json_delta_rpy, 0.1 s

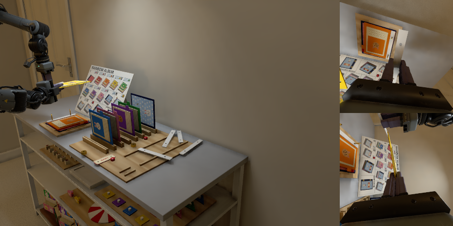R 346 -60 250, 87 50 -1, -5 11 99, 6. L 407 173 212, 10 0 -99, -1 100 0, 19. Base. Camera -245 -1238 555, 71 62 -34, 65 -76 -1

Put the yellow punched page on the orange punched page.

{"right": {"grip": 0.00}, "left": {"grip": 0.17}, "base": {"forward": 3.5, "left": 15.9, "turn_left": -0.8}}
